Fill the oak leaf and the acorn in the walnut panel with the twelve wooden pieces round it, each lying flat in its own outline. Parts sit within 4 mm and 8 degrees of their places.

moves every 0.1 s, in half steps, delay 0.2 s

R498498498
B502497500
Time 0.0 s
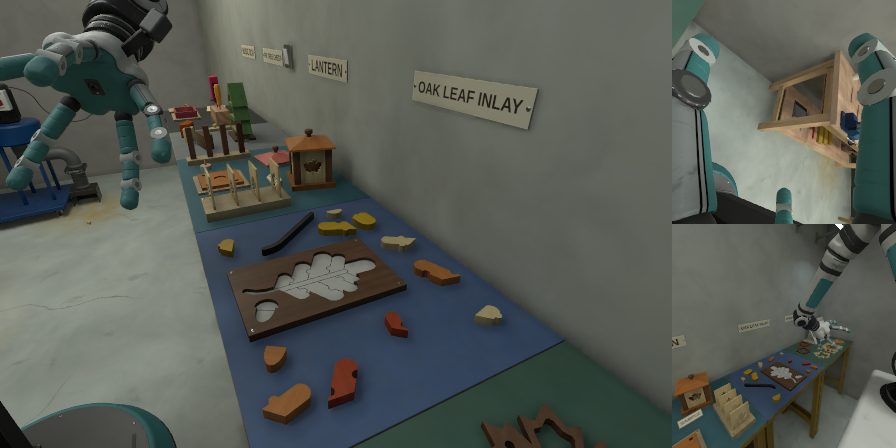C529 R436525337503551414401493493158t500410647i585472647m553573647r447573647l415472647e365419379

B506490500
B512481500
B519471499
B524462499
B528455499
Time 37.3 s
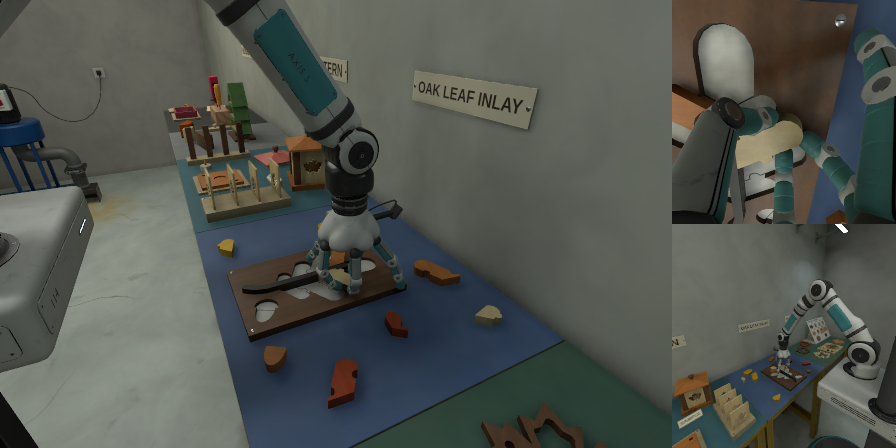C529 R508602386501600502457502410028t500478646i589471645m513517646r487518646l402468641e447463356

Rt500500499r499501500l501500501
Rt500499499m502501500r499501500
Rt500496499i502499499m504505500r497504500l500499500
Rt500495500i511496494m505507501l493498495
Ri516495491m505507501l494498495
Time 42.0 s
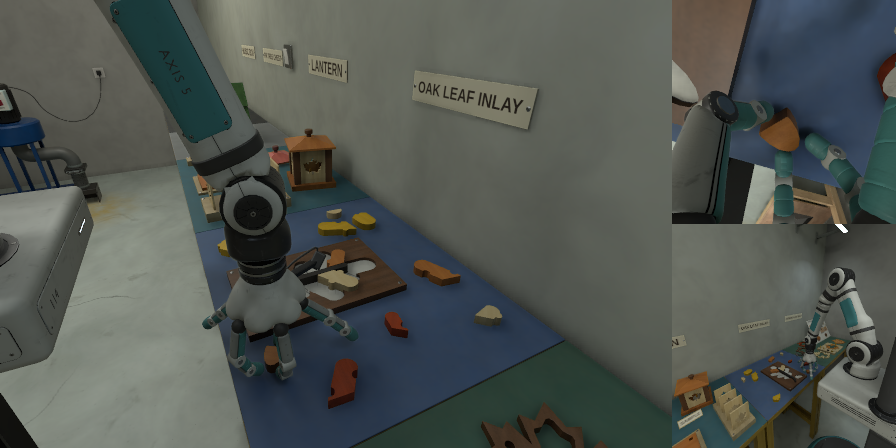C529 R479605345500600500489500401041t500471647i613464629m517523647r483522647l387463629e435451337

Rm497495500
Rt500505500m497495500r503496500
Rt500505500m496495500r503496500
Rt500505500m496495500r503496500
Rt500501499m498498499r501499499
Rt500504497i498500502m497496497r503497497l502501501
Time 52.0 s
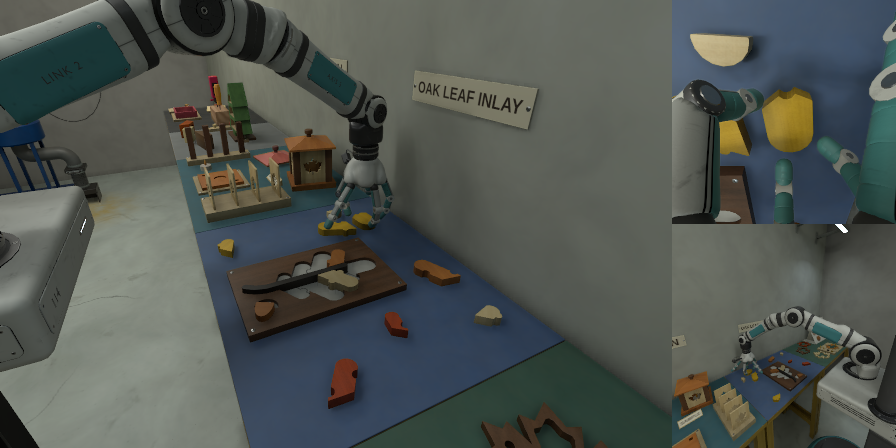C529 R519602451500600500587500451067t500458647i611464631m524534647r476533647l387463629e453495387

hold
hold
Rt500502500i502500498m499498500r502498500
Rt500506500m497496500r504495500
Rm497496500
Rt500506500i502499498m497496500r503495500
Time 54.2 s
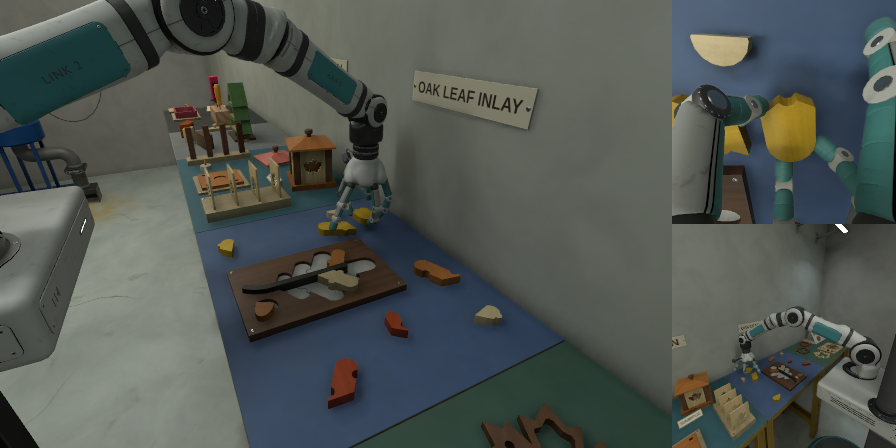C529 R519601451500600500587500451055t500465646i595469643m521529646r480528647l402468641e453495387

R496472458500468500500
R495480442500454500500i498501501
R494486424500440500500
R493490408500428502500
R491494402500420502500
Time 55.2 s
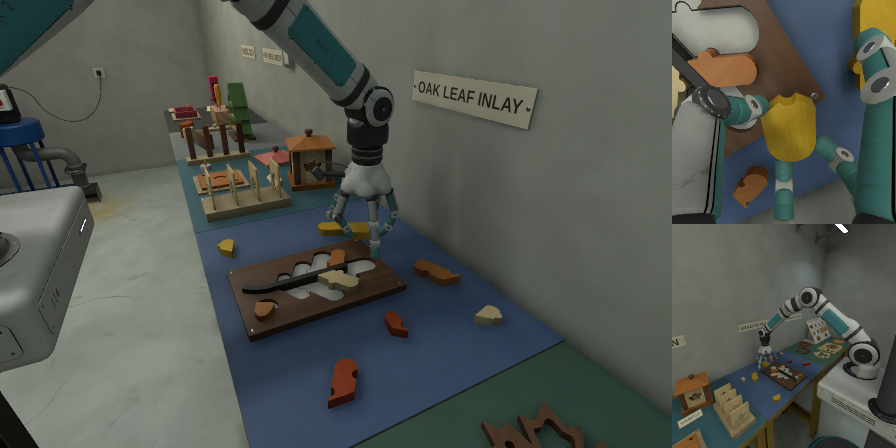C529 R517593415500600501586500551055t500465646i589471645m521529646r480528647l404469642e449471369

R496514454498462500500
R496512470500476500500
R497510486500488500500
R500506494
R500502498
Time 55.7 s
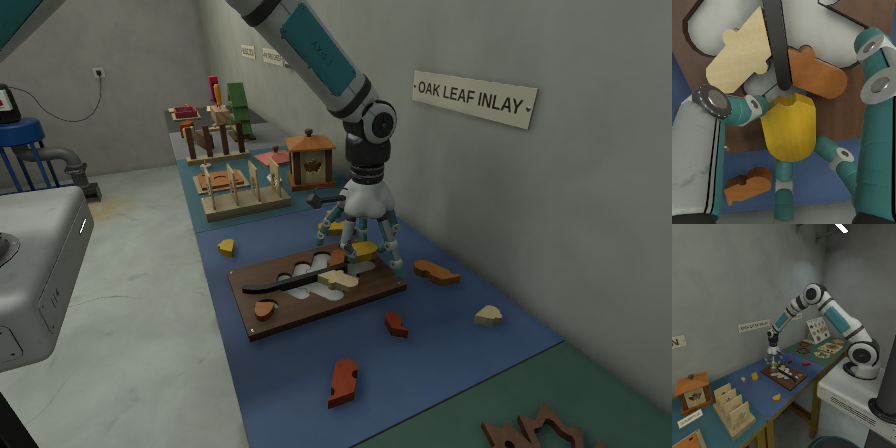C529 R516596402500600500561500579055t500465646i589471645m521529646r480528647l404469642e449467362

hold
R498498498
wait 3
R500500498502500500500
R502504498504500502500
R500510496
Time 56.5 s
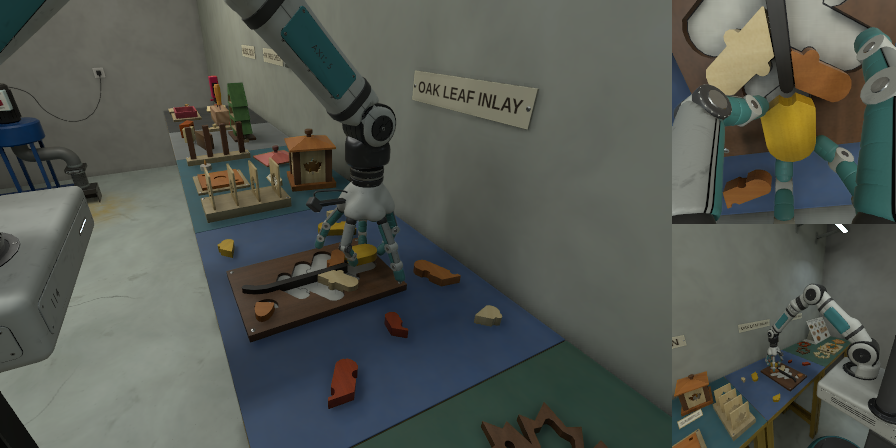C529 R516597402500600500560500580055t500465646i589471645m521529646r480528647l404469642e449467363

R500512496
R498510498500502500500m494494497r506494497
R496508498
R496506498
R498506496
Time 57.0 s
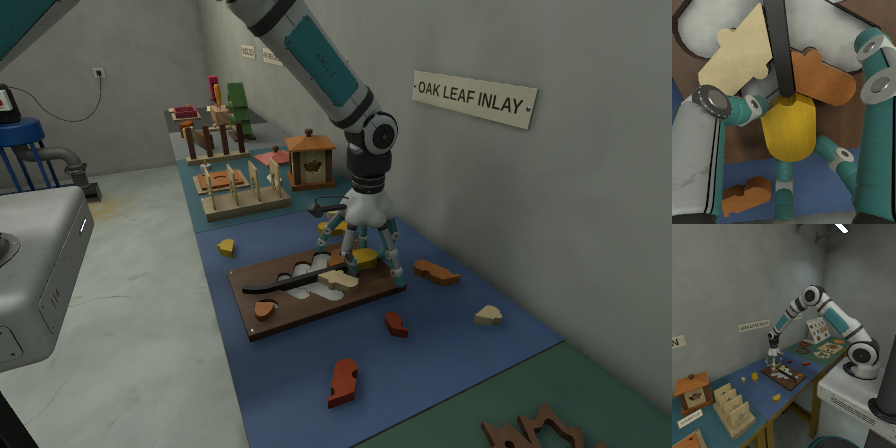C529 R516600402499600502561499580055t500465646i589471645m521529646r480528647l404469642e451469363

R500506496
R500504498
R500502498
Rt500506498m496495498r505495498
Rt500502499m499498499r502498499
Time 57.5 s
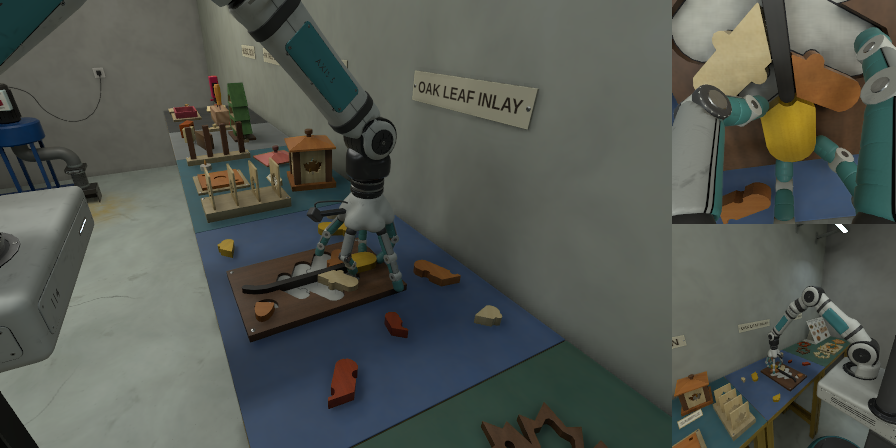C529 R516602402499600502561499580055t500465646i589471645m521529646r480529647l404469642e451470363

R498500498t500499500m500501500r499500500
Rm500501500r499501500
Rm500501500
Rt500499500m500501500r499502500
Rt500497500m502503500r498504501
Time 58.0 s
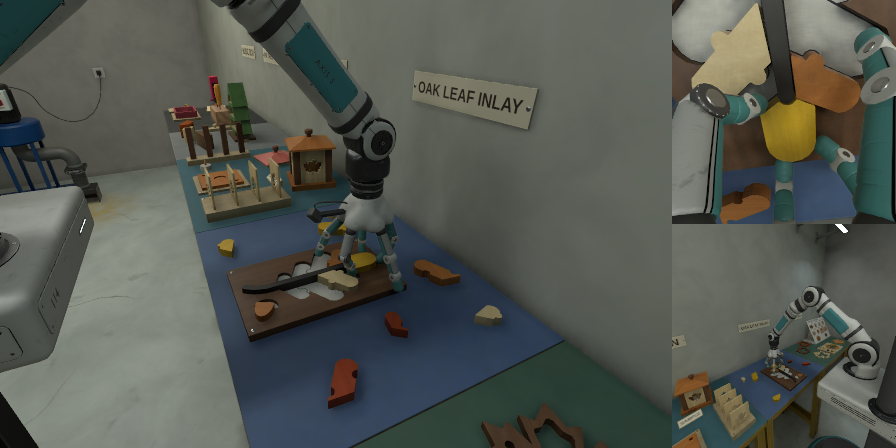C529 R516603402499600502561499580057t500463647i589471645m522530646r479529646l404469642e451470363

Rt500496500m502503500r497505501
Rr496506501
Rt500499500m500501500
Rr496505501
hold
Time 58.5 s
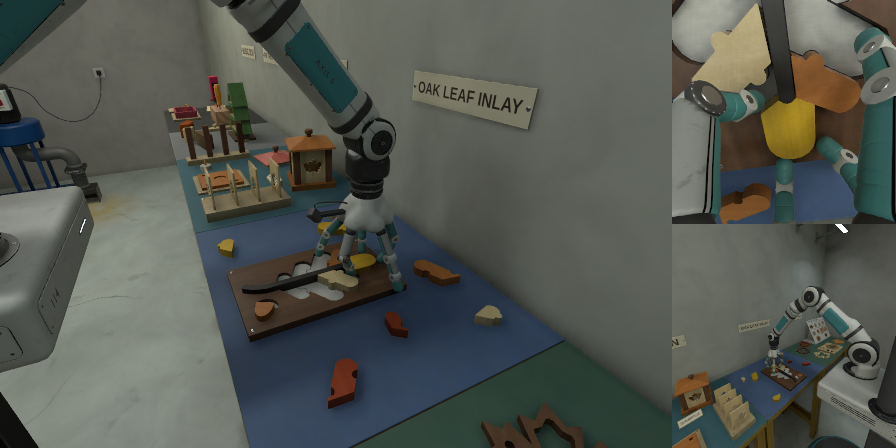C529 R516603402499600502561499580064t500459647i589471645m524533646r478532646l404469642e451470363

Rr497504501
hold
Rr498503501
R500498498
R500492498
R500484498
R500474496i508497496r500499500l495498496
R498468496t500499500i513496492r501498500l491497494
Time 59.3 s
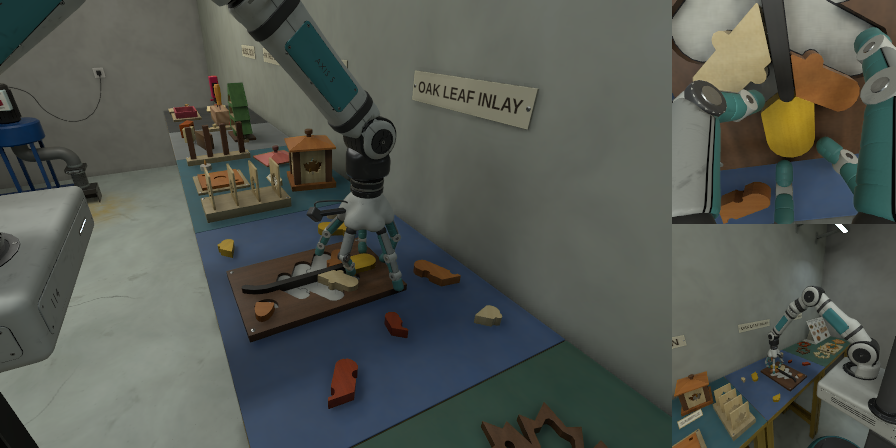C529 R516602402499600502561499580067t500459647i589471645m524533646r475536647l404469642e451470363

R498470498i515495490m501500500l490497493
R498480498i513496491l490497492
R500488498i509497493l493498494
Ri507498495
Ri506498495
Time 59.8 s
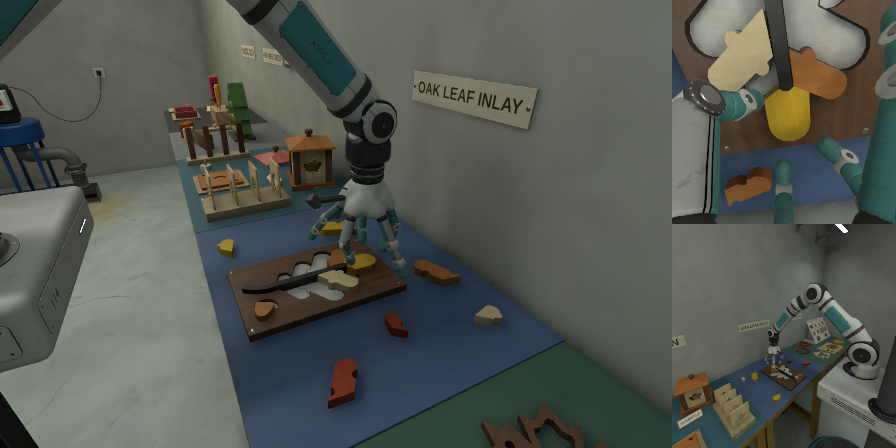C529 R516595402499600502561499580067t500459647i606466635m524533646r475534647l393465635e449467362

hold
Rl496499497
Rt500493502m504506502r496505501
Rt500481504m512518504r487518504l496498496
Rt500465503m522531502r478531502l497499497
Rt500459498m523532498r477532498l498499498
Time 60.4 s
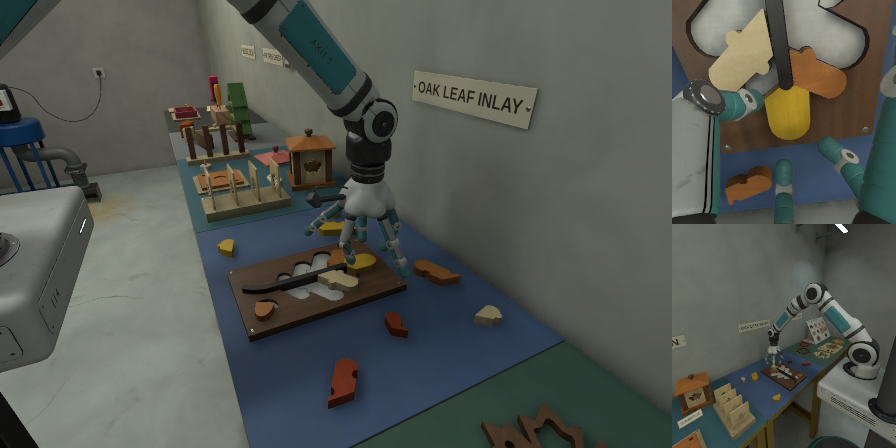C529 R516595402499600502561499580067t500458647i612464629m525533646r475534647l391465633e449466362

Rt500472497m516521497r484522496
Rt500485496m509513496r491512496
Rt500493498m504506498
hold
hold
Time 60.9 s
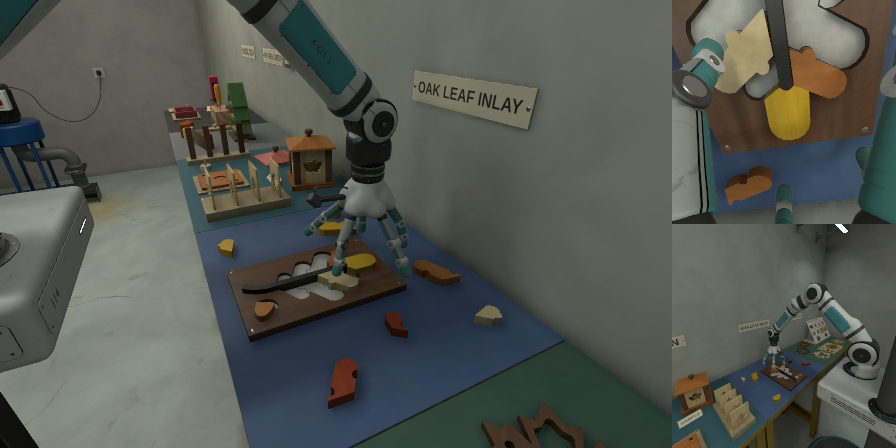C529 R516595402499600502561499580155t500413648i612464629m550569648r450569648l387463629e449466362

R496498508500494500500t500510500m498497500r502498500
R493496520500488500500t500514500m496494500r504495500
R489496527500486500500m494492500r506492500
R489496527500486500500t500509500m494491500r506491500
R491496524500486500500t500506500m494491500r506491500
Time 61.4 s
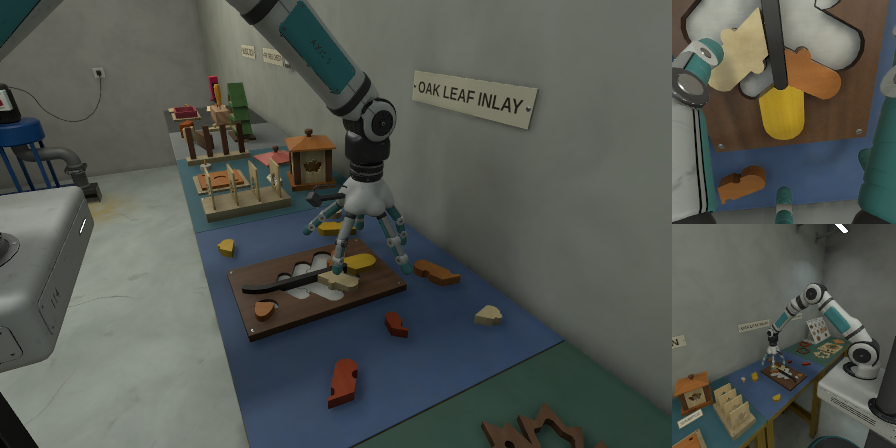C529 R515595404499600501557499582154t500417647i612464629m550570647r450570647l387463629e448467363

R491498524500486498500t500505500m494491500r506491500
R491498526502486498500t500505500m493491500r507491500
R491498524502486500500t500505500m493491500r507491500
R491498524500486500500t500506500m493491500r507491500
R489498525500486500500t500507500m493491500r507491500
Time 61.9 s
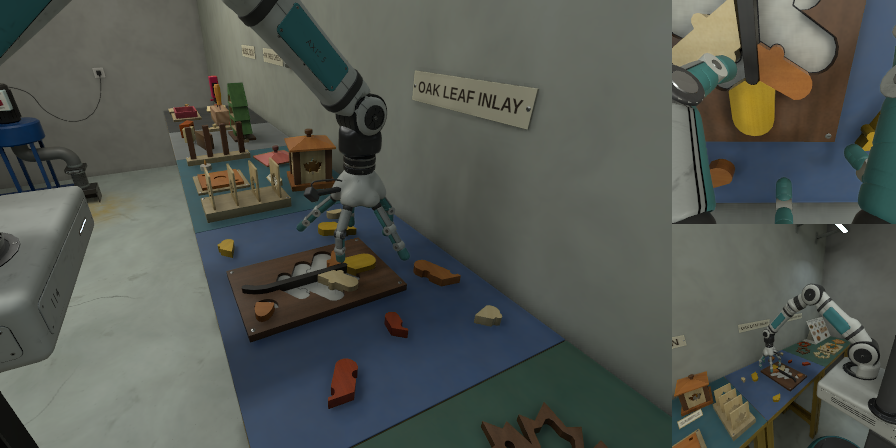C529 R513595411499600501547499588127t500427647i612464629m542558647r458558647l387463629e447468366

R489498525500486500500t500508500m493490500r507491500
R491498524500486500500t500508500m493490500r507490500
R491498526500486500500t500508500m493490500r507490500
R491498524500488500500t500508500m493490496r507490496
R491496524500488500500t500509500m493490492r507490492
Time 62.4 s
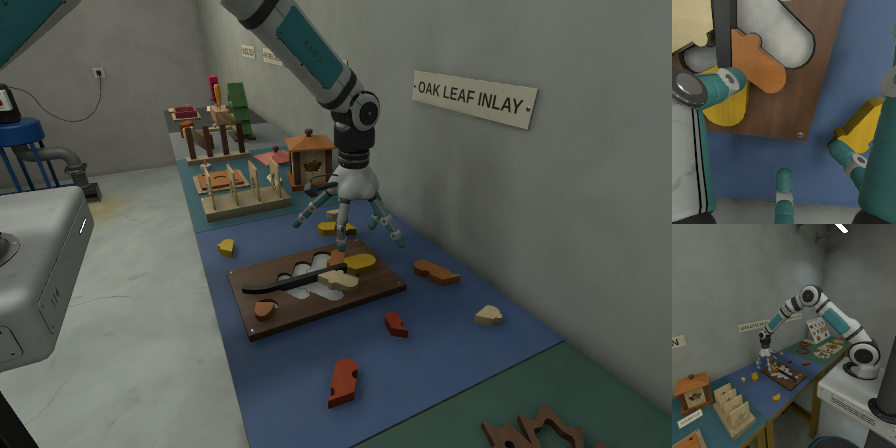C529 R510595419499600501534499594098t500437647i612464629m532544647r468544647l387463629e446469370

R489498525502486500500t500510500m494491489r507491489
R489498525502486500500t500511499m494492489r506492489
R491498524500486498500t500511494m498497494r502497494
R491498526500486498500t500511491m498497497r502497497
R491498524500486500500t500511488m499499499
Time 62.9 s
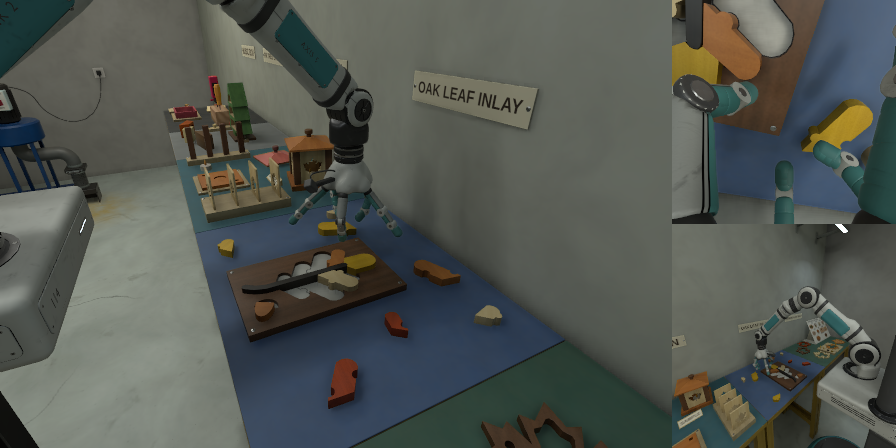C529 R508595426499600501522499598064t500451647i612464629m521529638r479529638l387463629e446471373

R491498524500486500500t500509494r501498499
R491498524500486500500t500503501i498501502m498497498r502497498l502501502
R489498525500486500500t500499500i501500500m500500499r500500499l501500500
R491498526500486500500t500501496l500500499
R491500526500486500500t500501498i499500500m500499500r500499500l500500499
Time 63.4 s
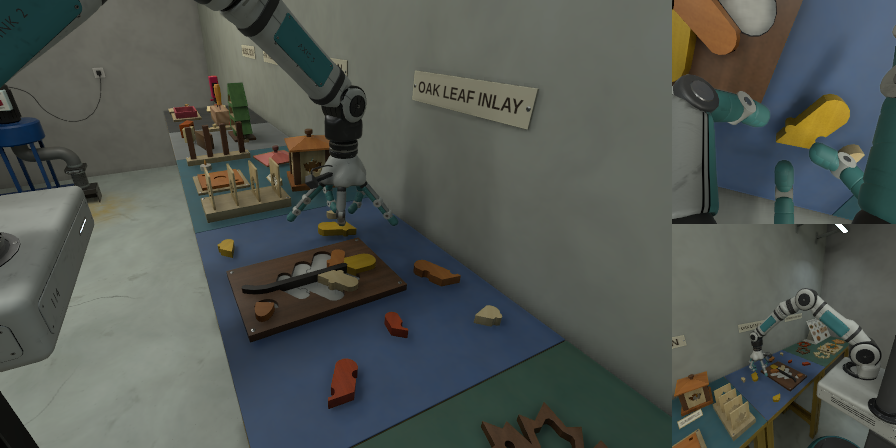C529 R506595434500600500509500600047t500468635i612464629m518525633r482525633l387463629e445473377

R489506525502486500500t500500499i499500500m500501501r499501501l498499499
R489510523502486500500t500501499i502499498l500500501
R491510522500488500500r500501500l500500501
R495506514500492500500i504499496l500500501
R498502502
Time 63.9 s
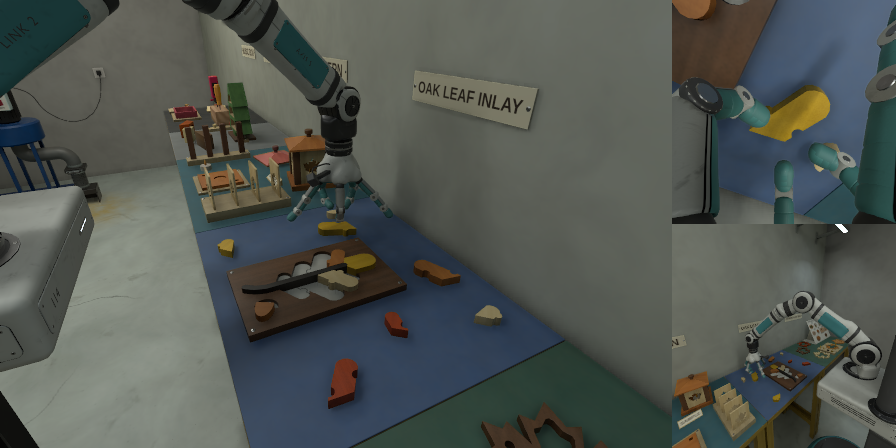C529 R503596442499600500494500600046t500468634i609465633m518525633r482525633l387463629e444476381

hold
hold
R500512498
R500528498500500498500
R500532496
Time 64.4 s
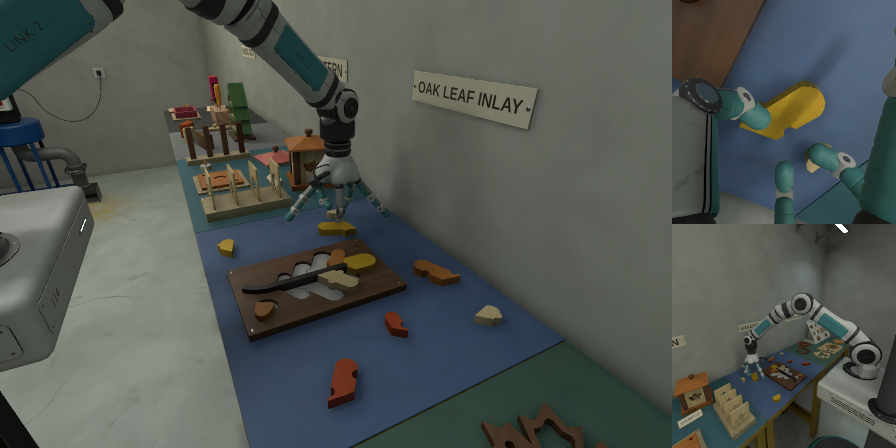C529 R503598444499600500490500600046t500469633i613464629m518525633r482525632l388464630e444478383

R498526496
R498520498
R498512498
R500506498
hold
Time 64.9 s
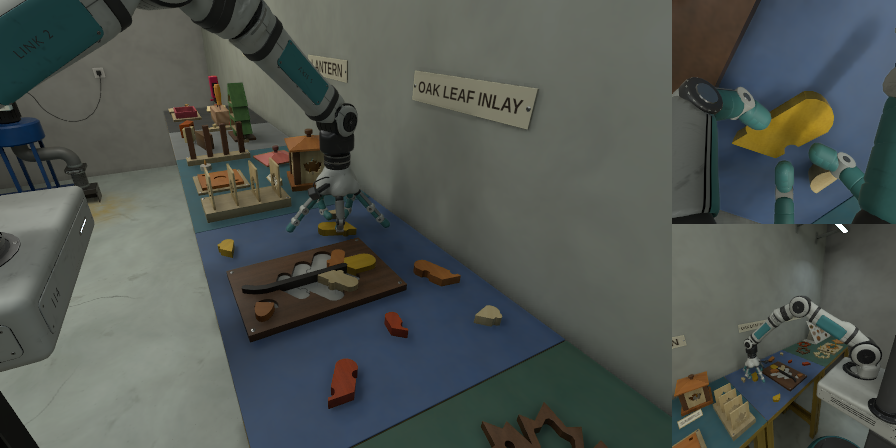C529 R503605444500600500490500600046t500469633i613464629m518525633r482525632l388464630e446482384

hold
Rm499498500r501499500
Rt500503500m497495500r503496500
hold
Rt500503500m497495500r502496500
Rt500503500m497495500r503496500
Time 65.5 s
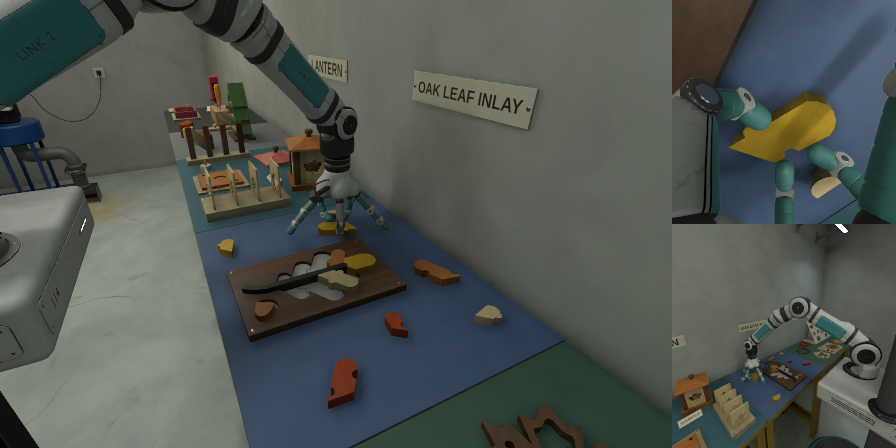C529 R503606444500600500490500600042t500470633i613464629m516523633r484523633l388464630e446482385

Rt500501499m500500499r503496500
Rt500504498i499500501m499498498r501499499
Rt500506497i495501504m498497497r501497498l503501502
Ri494502505l505502505
Ri494502505r500497498l507502506
Ri494502505m499496498
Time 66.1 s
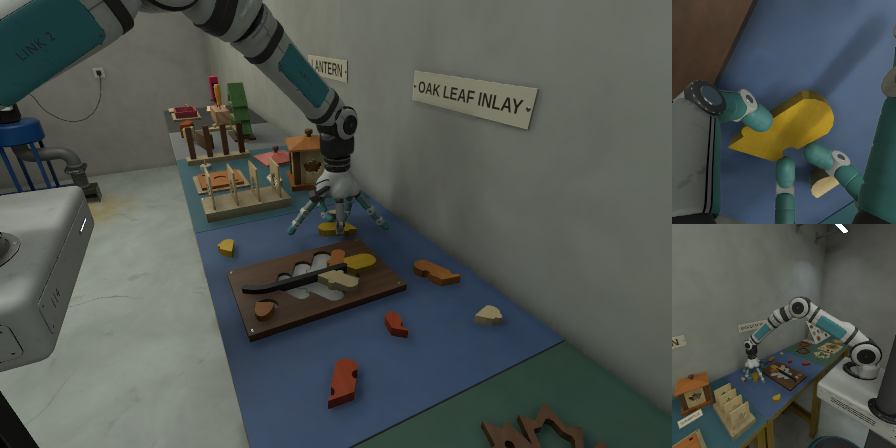C529 R503606444500600500490500600038t500471633i612464630m515522633r486522633l389464631e446482385

Ri494502505r500496497l504501503
Ri494502504
R498496498i494502504
R498490498t500505497i494502504m500495498l502501501
R498482498i495502503l502501501
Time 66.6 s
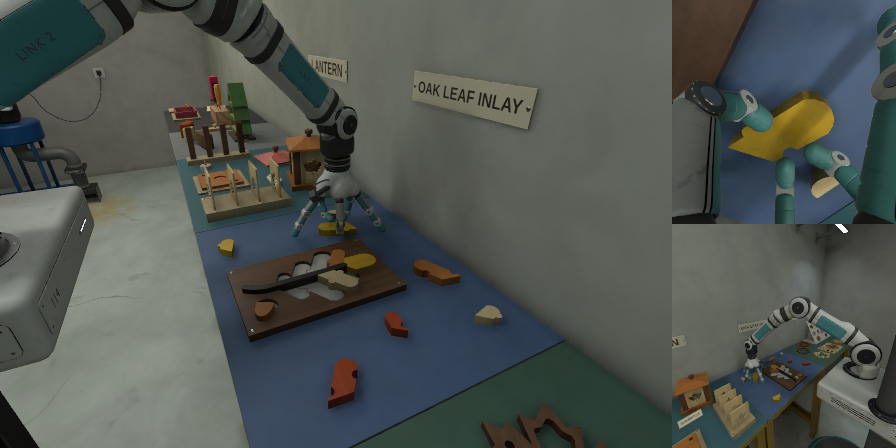C529 R503606444500600500490500600038t500472633i602467638m514522633r485522633l397466638e446482385

R500472496i495502503l503501502
R500464496500502500500i496501503l504501503
R497460490500508500500i497501502l505501503
R495464482500518500500l503501501
R495472472500532500500
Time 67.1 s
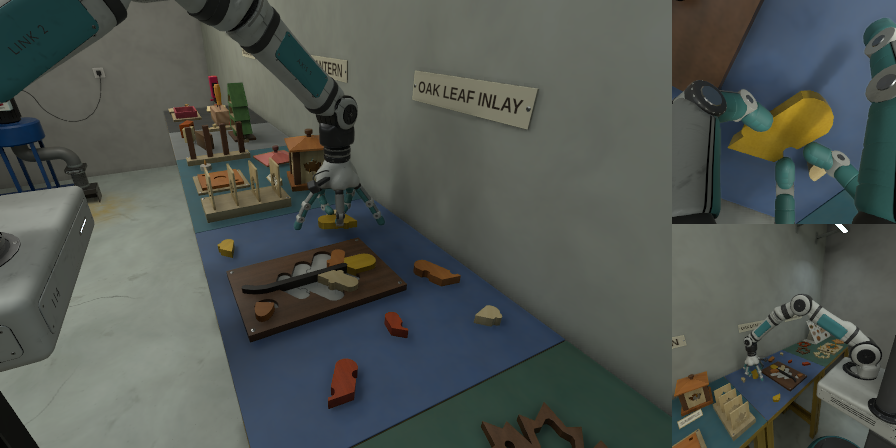C529 R503601444500600500491500600038t500471633i595469642m515521633r486522632l400468640e445479383

R492480460500546500500l501501501
R489486448500562500500r499496499l503501502
R485490439500574500500
R484494433500580500500l502500501
R486496433500580500500
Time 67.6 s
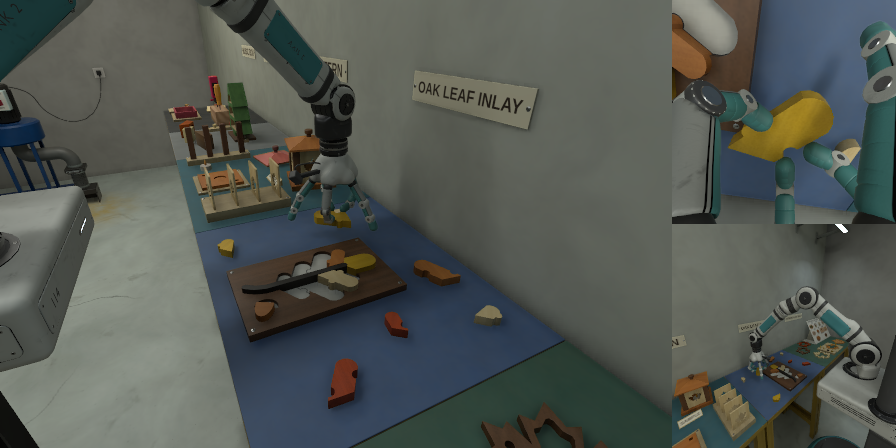C529 R501594434500600500534500594038t500471633i593470643m515521633r486522632l405469643e442471378

R487496435500580500500
R485496435500582500500
R485496435500582500500
R487498435500578500500
R487504445500566502500
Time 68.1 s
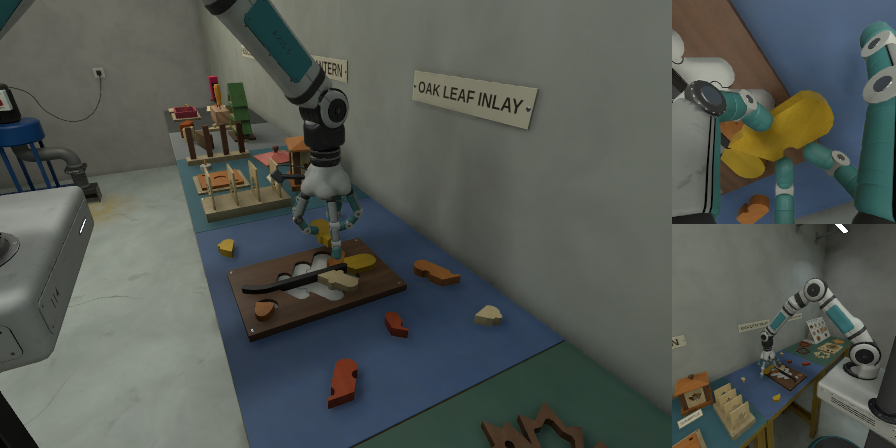C529 R497594416501600500590499543038t500471633i593470643m515521633r485521633l406469643e439463369

R490512454498554502500
R492514468498538500500m501496499l501501500
R495514480500522500500
R497510488500510500500
R500508494
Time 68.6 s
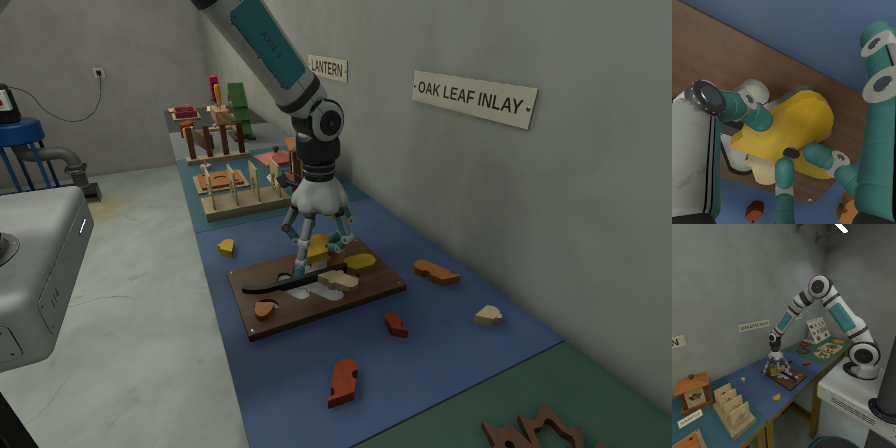C529 R494596404500600499600500493038t500471633i593470643m515521633r485522633l407470643e438459363

hold
hold
hold
R498500498504502500500
R498504498506504500500
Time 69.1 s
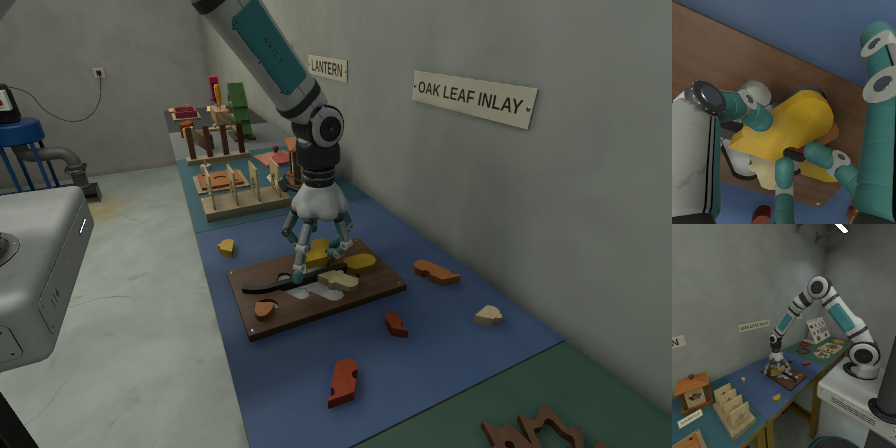C529 R494598404500600499600500491038t500471633i593470643m515521634r485522633l407470643e439460363

R500508498
R500512498
R502512498
R504508496502498500500
R504506496
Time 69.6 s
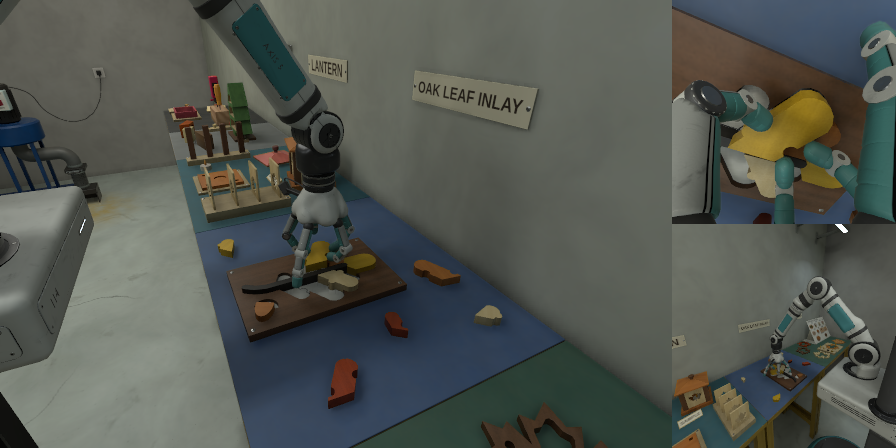C529 R494600404500600502599500489038t500471633i593470643m515521634r485522633l407470643e440461363

R500506498
R498504498
R498502498t500504497m500497499r499497499
Rt500501499m500499500r500499500
Rt500499500m500501500r500501500
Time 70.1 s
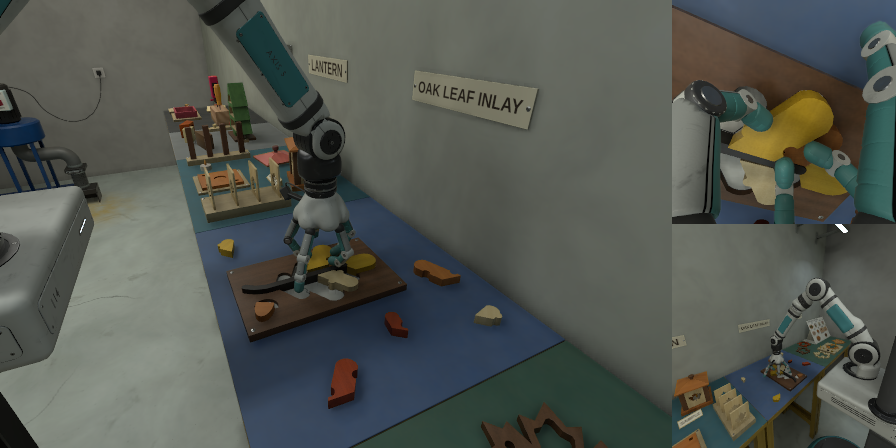C529 R495603404500600502599500490038t500471633i593470643m515521634r485522633l407470643e441462364

Rm501501500
Rt500498500r499501500
Rt500497500i508497495m503504500r497503500l492497495
Rt500499500i513496492m502503499l488496493
Ri513496491m502502499l487496492
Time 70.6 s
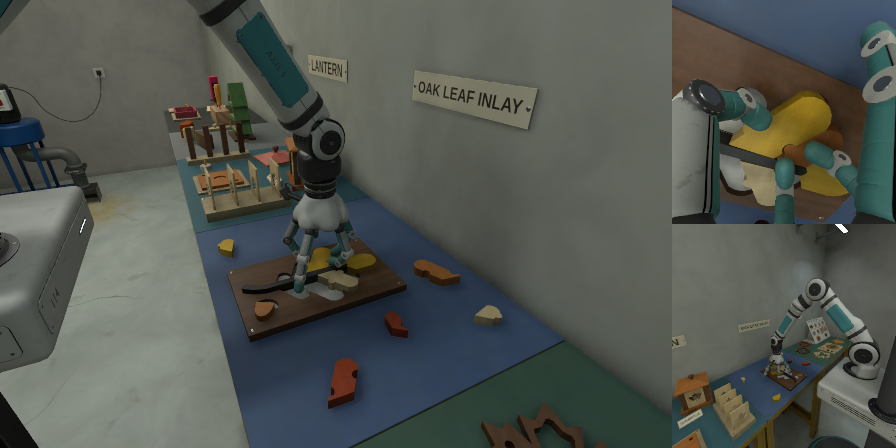C529 R495603404500600502599500490040t500470633i593470643m516522634r485522633l407470643e442462364

Rt500501499i512496491l489497492
Ri508497493l491497493
Rl493498494
Ri502499498
Ri503499497
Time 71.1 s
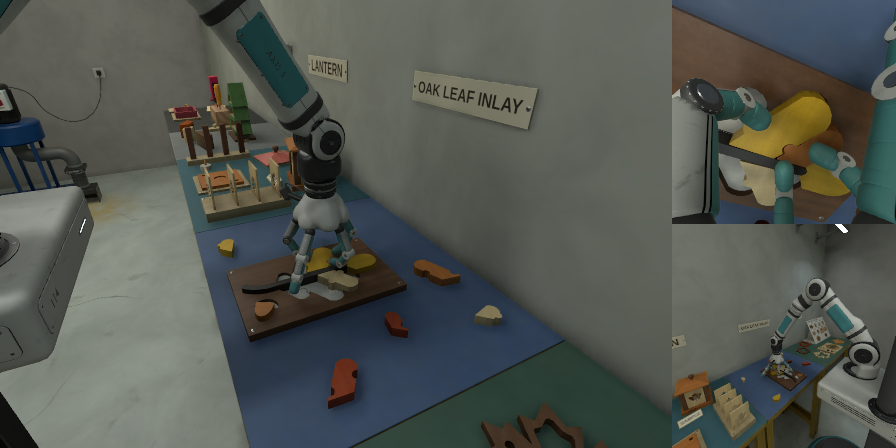C529 R495603404500600502599500490045t500470633i611464631m518525633r482525633l392465633e442462364

R500496498l498499498
R500490498
R500484496
R499478486l499500499
R503474474i502499498m499499500r501498500
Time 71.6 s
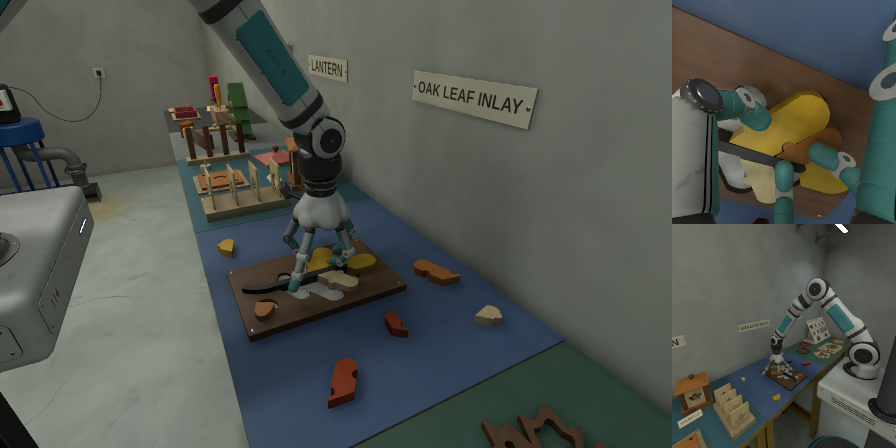C529 R495602404500600502599500490045t500470632i611464631m518525633r482525633l388464630e441462364

R506478456t500503500m498497500r502497500
R509486437498500500500
R512492415498502500500i501500499
R515494397t500502499m499499499r501499499
R514494389500502500500t500501500m499500500r500499500l498499497
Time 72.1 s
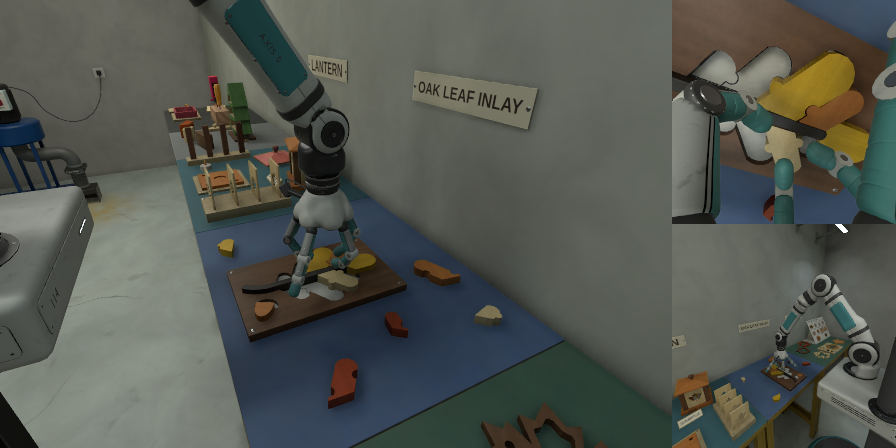C529 R497597392500600502599500490039t500472632i612463630m516522633r484522633l389464631e439458358

R514496389498504498500i502500498
R514498391t500500501l497499497
R516498391498502500500l498499498
R516498391498502500500i503499497
R514498393498502500500l497499497
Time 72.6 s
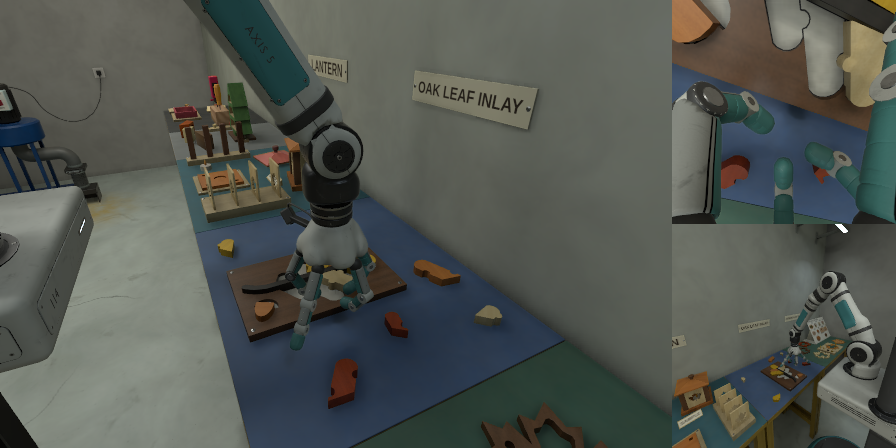C529 R501596363500600501599500487038t500473633i611464631m515522633r484522633l390464632e440454345

R511500409498502500500
R510506427i502499498
R507510450498502500500m501500500
R502512470
R499506486i500500499
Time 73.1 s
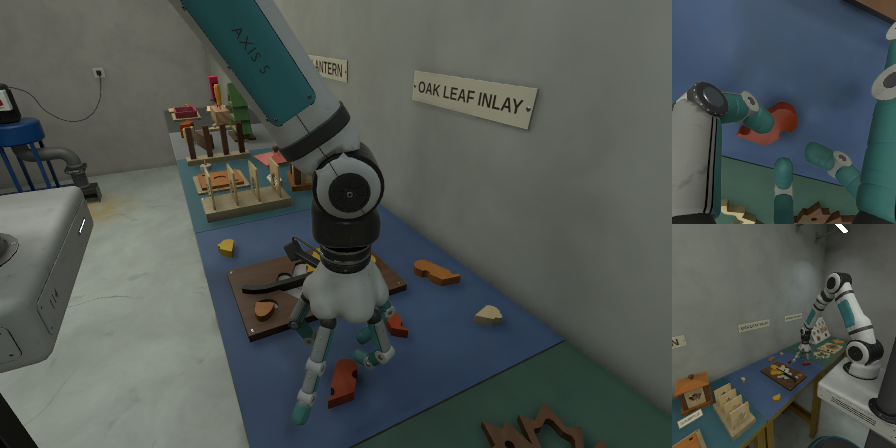C529 R505597338500600501599500486038t500473633i612464630m515522633r484521633l389464631e442454334

hold
hold
Ri503499497
Ri504499496
Ri504499496
R498500500i504499496
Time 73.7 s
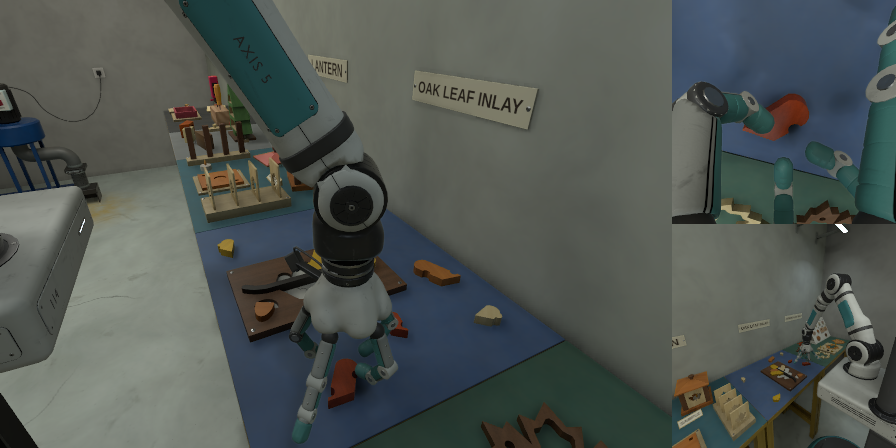C529 R505599336500600500599500485038t500473633i609465632m516522633r484521633l389464631e443455333

hold
R498500500
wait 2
R500508498
R500520498
R500526498
R500526498
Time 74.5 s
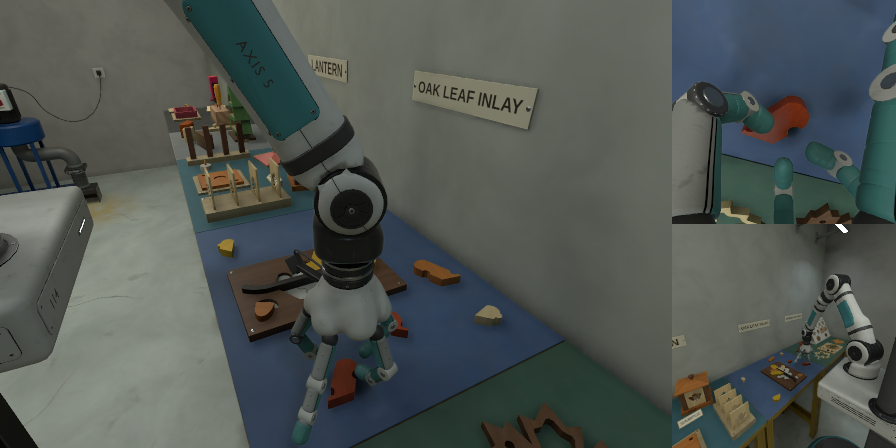C529 R505600336500600500599500485038t500473633i611464631m516522633r484521633l389464631e444456333

R498520498
R498512500
R498506500
hold
hold
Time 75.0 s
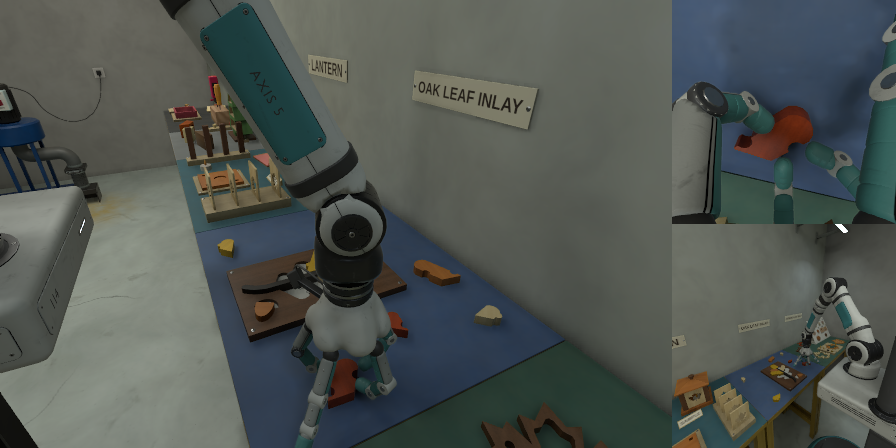C529 R506606336500600500599500485038t500473633i611464631m516522633r484521633l389464631e448459333

Rt500502500i501499498m499499500r501499500l498499498
Rt500505500m497496500r503496500
Rt500505500
Rt500505500m497496500r503496500l499500499
Rt500501499m499499499r501499499
Rt500503497i502500498m499497497r502497497l502501502
Ri499501501l505502504
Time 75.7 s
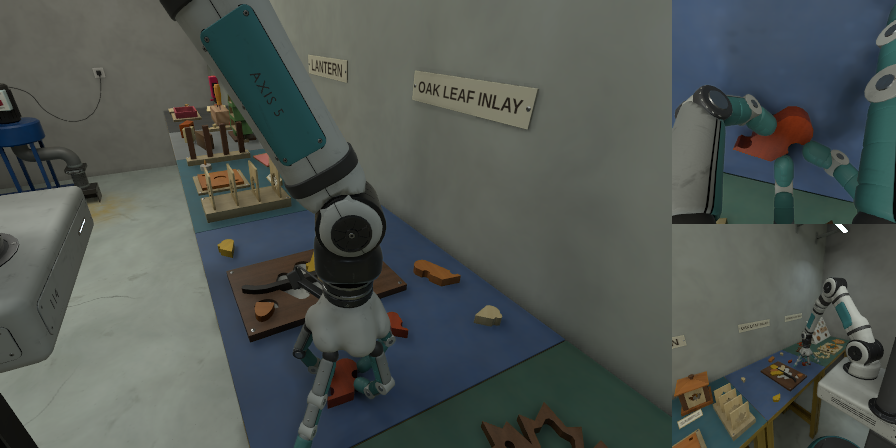C529 R505606336500600500599500485033t500476634i609465633m514520634r486520634l387463629e448459333

Rt500505497i497501503m498496498r502496497l506502505
Ri497501503l506502505
Ri497501502l503501502
hold
hold
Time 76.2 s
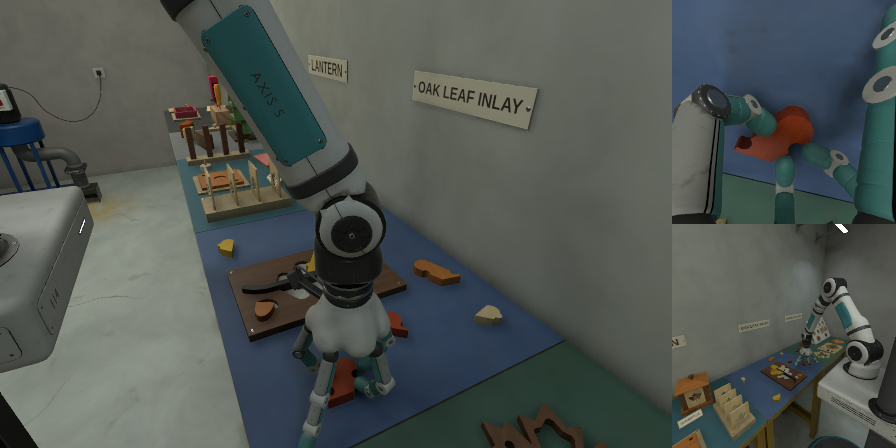C529 R505606336500600500599500485032t500476633i605466636m514520633r487520633l397467638e449459333

R498492498m499496498r501495498l498499498
R498482498
R500472500
R500464502
R494462508
